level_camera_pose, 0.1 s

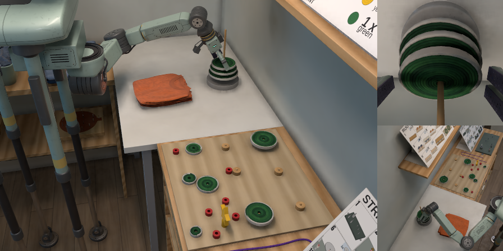R 149 826 1557, 45 88 13, -27 0 96, 120. Base. Camera 1728, 0 60 80, 100 0 0
R537707639545588513473500596120 B500500500

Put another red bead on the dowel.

R533704638
